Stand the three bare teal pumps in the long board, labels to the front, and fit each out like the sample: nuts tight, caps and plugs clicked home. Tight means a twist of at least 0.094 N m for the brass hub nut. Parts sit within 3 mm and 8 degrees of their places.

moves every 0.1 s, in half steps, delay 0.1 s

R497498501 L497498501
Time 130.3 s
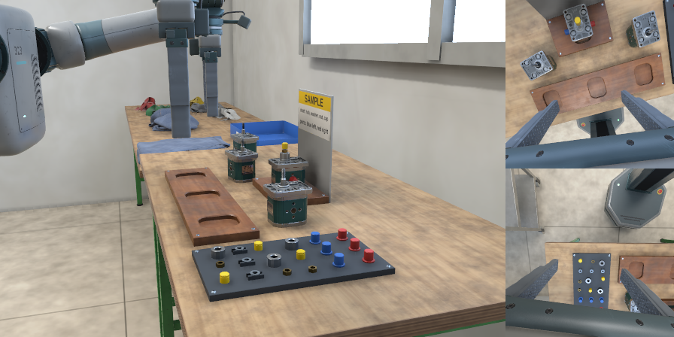C515 R473532427500600500486500599128e409441375 L475540537500600500514500401128e451482618

R496498503
R495498504503502499500
R495498509505504498500
R495496513510508498500e497506494
R494496520516512499500e491508491
R493494526521516500500e487510486
R492492532528520499500e482516479
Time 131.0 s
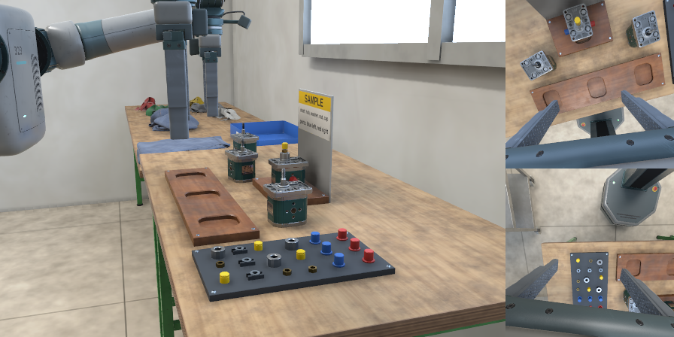C515 R473532429500600505490495599128e408442373 L475540536500600500514500401128e451482618

R493488539532524499500e477522474
R495484545538528500500e473526470
R498478551543532500500e470532466
R501470557549536501500e468538463
R504462561555540502500e464544461
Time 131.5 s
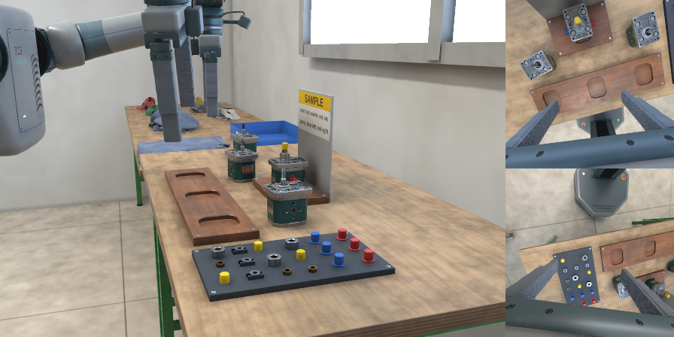C515 R472530436503596526506473596128e403446368 L475540536500600500514500401128e451482618

R509452564560544502500e463552458
R517440563565546505500e463558458
R522430561571548508500e466564457
R531418557575550512500e469572456
R536408551580552515500e470580457 L498498504
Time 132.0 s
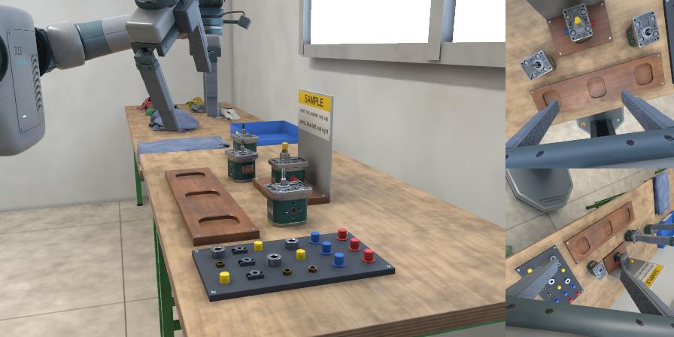C515 R474521448514579560533439572128e395456360 L475540536500600500514500401128e451483618

R544398541583554519500e474586459
R549392531587554523500e479592462
R556388518591552530500e487600464
R561388505595550534500e494608468
R568392491598548541500e503612472
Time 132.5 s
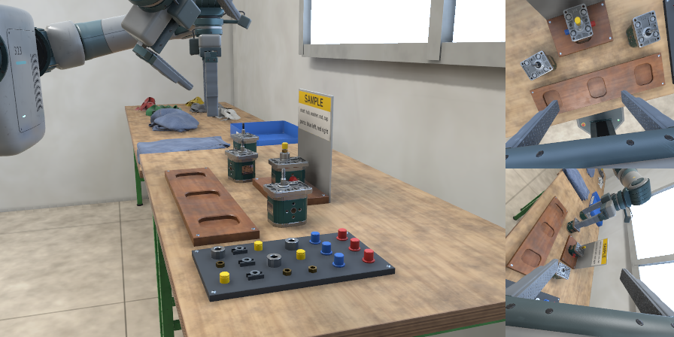C515 R484501455534539586559421513128e389472352 L475540537500600500514500401128e451482618

R572402479600546546500e512620477
R577416470599542552500
R580434468600538559500
R582456469599532566500
R582480478596526571500
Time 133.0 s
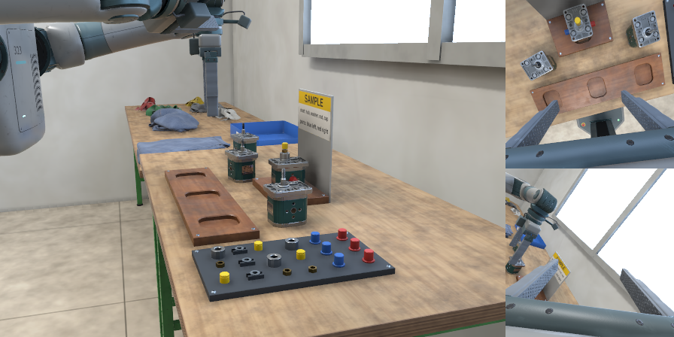C515 R498483451556495583574457448128e391493348 L475540537500600500514500401128e451482618

R582504491593520576500
R579526510588514582500
R573546529581508586500
R565564552572502590500
R553580571564500593500
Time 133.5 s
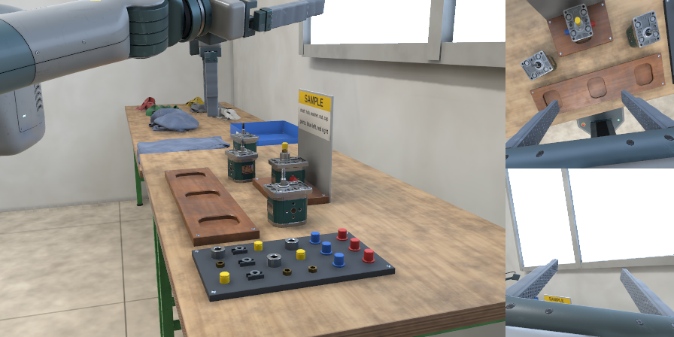C515 R515483449574483565566537435128e403513350 L475540537500600500514500401128e451482618

R540590582554498592500
R528598585543498590500
R518600582532500589500e584514542
R510602571524504587500e580496542
R502600556516508585500e568480534
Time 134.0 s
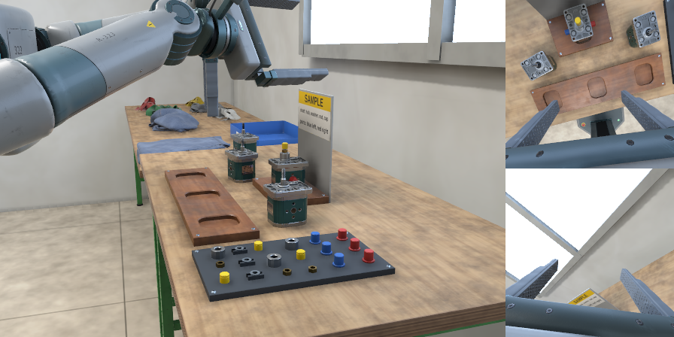C515 R525503465577510563520590461128e424521360 L475540537500600500514500401128e451482618

R497600537509512582500e560472532
R492596520502516578500e555462529
R485590508498518573500e548456525
R478584495495520570500e543452525
R471576487492522566500e536450521
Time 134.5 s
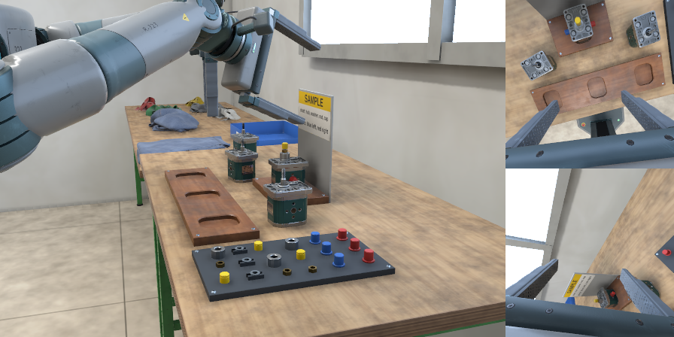C515 R525521471568543559472590467128e432516364 L475540537500600500514500401128e451482618

R464570479491524565500e535450523
R459560474488526561500e531446519
R453554469485528558500e530448520
R451544465483528554500e526446520 Le501500498
R448536461482528551500e524450519
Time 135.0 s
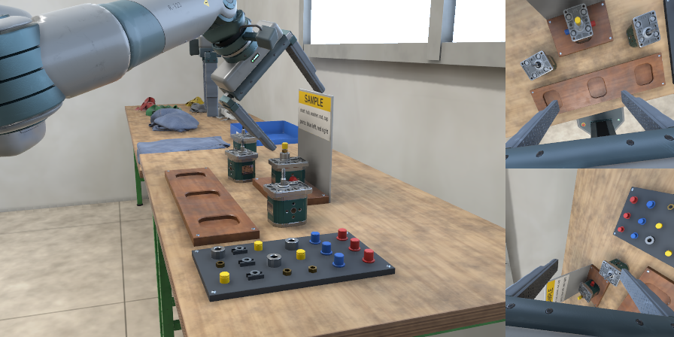C515 R518535467552573546432567470128e438506368 L475540537500600500514500401128e451483618

R446528456481526549500e518448516
R446518453481526544500e518452518
R446512453480526542500e514450516
R446506453480526537500e510452515
R447500454480524534500e509452514
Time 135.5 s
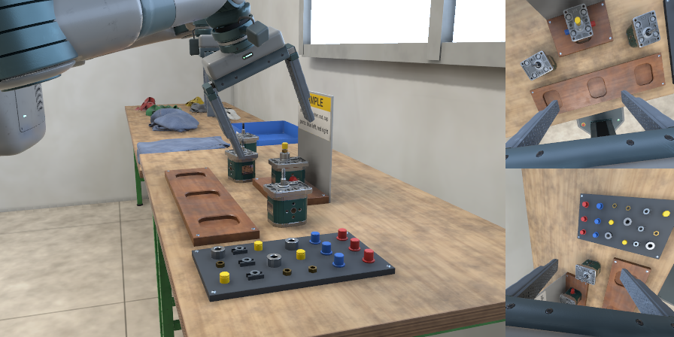C515 R508541458531591528410538479128e440496370 L475540537500600500514500401128e451482618

R449494455481524531500e507456513
R452490459482522529500e507460513
R455488461482520526500e507462513
R458486464483518523500e505466512
R461486466485516519500e503470511
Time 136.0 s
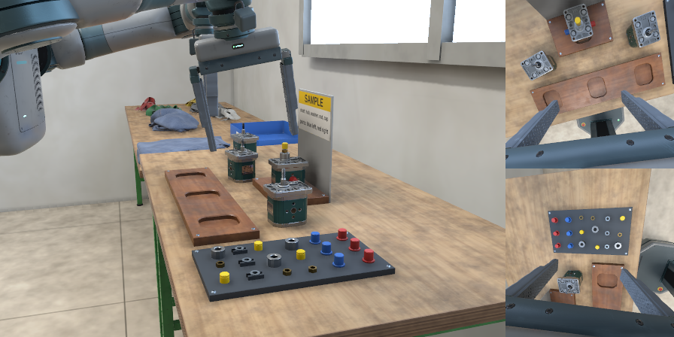C515 R499541449514598513402515491128e441488372 L475540537500600500514500401128e451482618

R466484471486516518500e503474508
R468486474488514514500e503478508
R474486480489512512500e504480509
R479488484491508509500e502484505
R483490489494506508500e503488506
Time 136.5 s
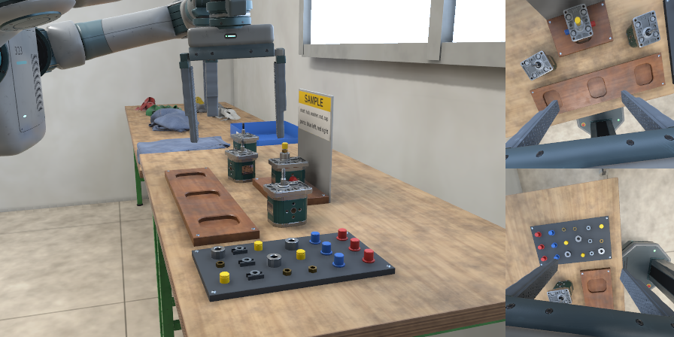C515 R493538443503600503400503501128e441482373 L475540537500600500514500401128e451482618

R488492493
hold
hold
R497498501
hold
hold
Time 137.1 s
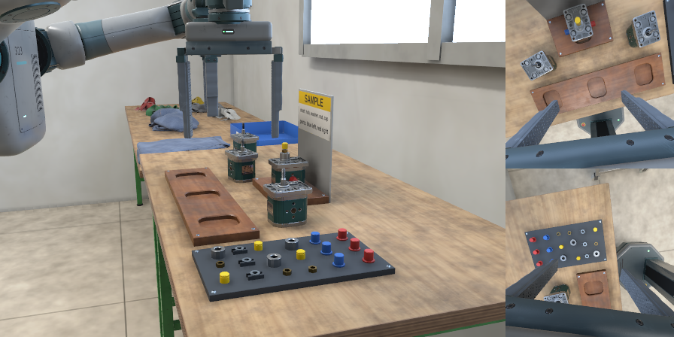C515 R491537441500600500400500503128e441481373 L475540537500600500514500401128e451482618

hold
hold
R495496502
R494496503
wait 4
B500494509
B500482525
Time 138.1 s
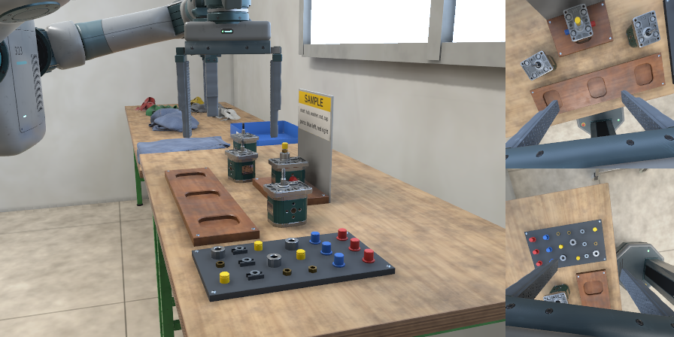C515 R490537442500600500400500503128e440481373 L475540537500600500514500401128e451482618

B500470541
B501466546
B501471538
B500484521
hold
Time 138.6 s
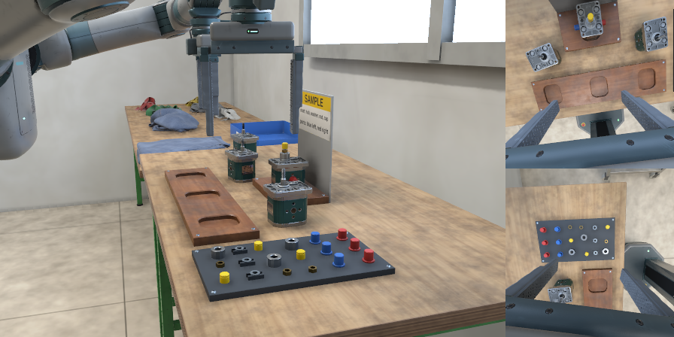C515 R500537446500600500400500491128e459481373 L473540539500600500526500403128e439482617

hold
hold
R498498499
hold
hold
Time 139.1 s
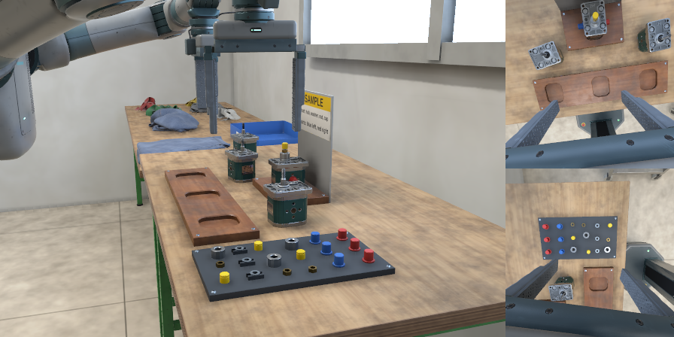C515 R501537449500600500401500489128e461481374 L472540541500600500527500404128e437482617

hold
hold
hold
R501502512500508500467 L500502518500492500467
R505508521500516500500 L505504534500484500500
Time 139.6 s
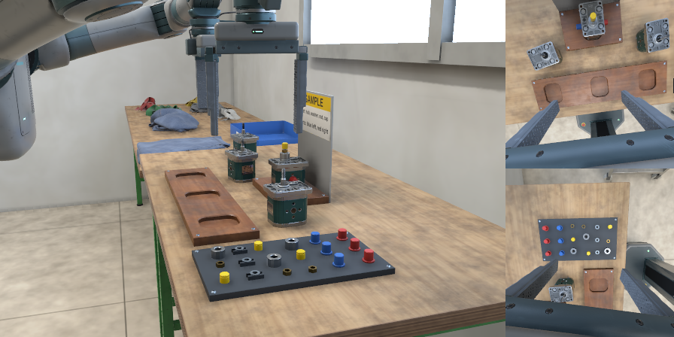C515 R501537448500600500401500490128e461481373 L473540540500600500527500404128e438482617

R510516537500528500500 L510508562500472500500
R514520550500538500500 L513512583500462500500
R517522561500544500500 L516514599500456500500
R518524564500548500500 L517516606500452500500
R520524565500550500500 L517516609500450500500
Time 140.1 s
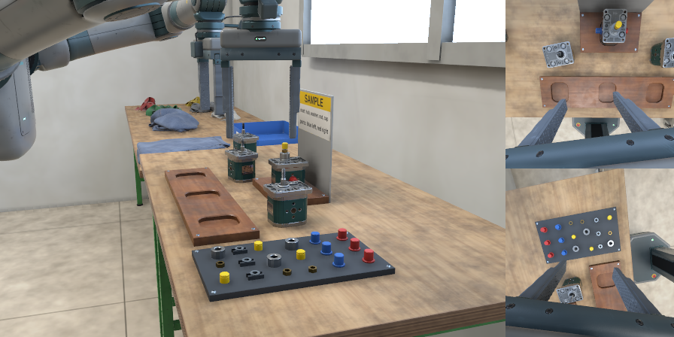C515 R503540454500600500400500508095e465480379 L475542551500600500544500410095e432484624

R518526564500552500500 L516518610501448498500
R519526567500550500500e537494563 L516518610501448498500e451512554
R519526567501550498500 L516516610501448498500
R519526567499550497500 L518514611500450500500
R520526565501550498500 L518516611500450500500
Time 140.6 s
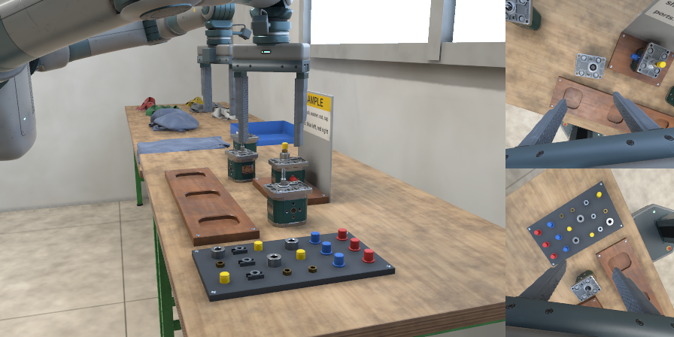C515 R508546467499600500409499541095e472480390 L479546572500600500572500431095e422487636

R520526565500550500500 L519518610500450500500
R520528565500550500500 L517518609501450498500
R520526565500552500500 L517516609501450498500
R520526565501552498500e529502570 L517516609503448499500
R520526565501552498500e526500570 L517516609503448499500
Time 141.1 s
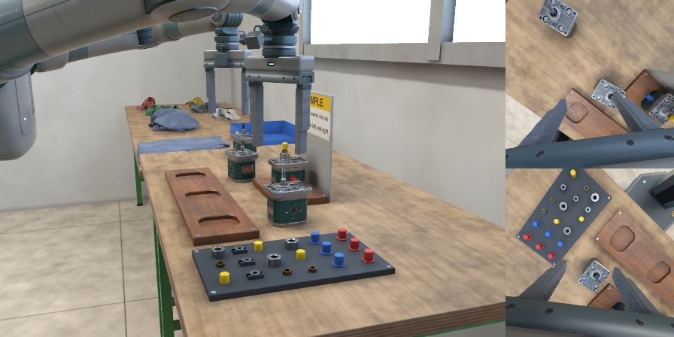C515 R512551480500600500428500570095e479480402 L483549594500600499591500459095e414490644

R521526563501550498500 L517516609502448501500
R518528557500546500500 L517516609500450500500
R514530546500542500500 L519516610501450498500e482508513
R509528530500534500500 L520516608501450498500e485508510
R502524517501526498500 L518514607503450499500e493506505
